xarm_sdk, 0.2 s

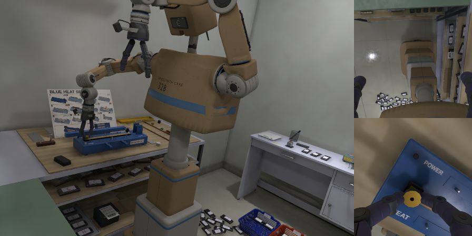R 255 -450 95, 0 0 -100, -86 -51 0, 17, tips 0 -18 146, 0 15 146. L 342 59 523, 0 0 -100, 0 -100 0, 126, tips 0 75 146, 0 -74 147. Base. Camera 821 755 600, -69 -67 -25, -72 68 15
right.set_servo_cartesian([255.1, -449.8, 95.2, -179.9, 0.2, -59.4])
right.set_gripper_position(114)
right.move_thumb(0.0, -18.1, 145.6)
right.move_index(0.0, 15.4, 146.2)
left.set_servo_cartesian([341.8, 59.3, 523.5, -179.9, 0.1, 0.0])
left.set_gripper_position(850)
left.move_thumb(0.0, 74.6, 146.0)
left.move_index(0.0, -74.0, 146.5)
base.move(0.0, 0.0, 0.0)

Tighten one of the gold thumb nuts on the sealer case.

right.set_servo_cartesian([254.9, -450.2, 95.6, -179.9, 0.0, -87.9])
right.set_gripper_position(15)
right.move_thumb(0.0, 0.8, 137.9)
right.move_index(0.0, -11.9, 132.9)
left.set_servo_cartesian([341.7, 59.1, 523.5, -179.9, 0.1, 0.0])
base.move(0.2, 0.0, 0.0)
